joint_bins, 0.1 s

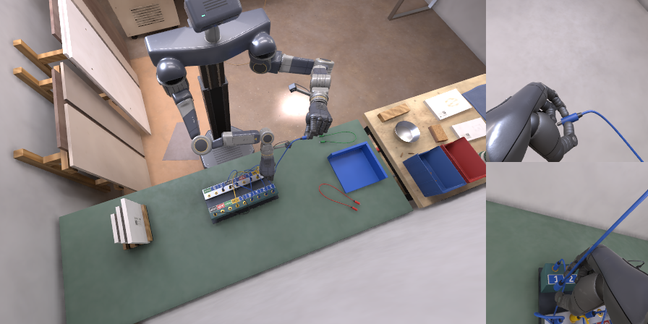R joints -9 67 -80 68 23 -88 107, 562 111 1015, 16 18 -97, 89 -46 7, 15, tips 15 26 124, 15 67 126, 7 44 74, -10 40 66, -21 39 59. L joints 60 87 -55 100 80 -33 14, 585 176 1433, 68 -47 -56, -50 26 -83, 2, tips 19 -34 106, 19 -56 108, 7 -46 62, -10 -43 55, -22 -42 51. Torso joints 693. Base. Camera 821 -166 2131, -32 13 -94, 35 94 1

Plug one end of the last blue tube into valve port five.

127 128 128 127 128 129 128 40 128 128 128 128 128 128 128 128 128 128 128 128 128 128 128 128 128 128 128 128 128 128 0 128 128 128 128 128 128 128 128 128 128 128 128 128 128 128 128 128 128 128
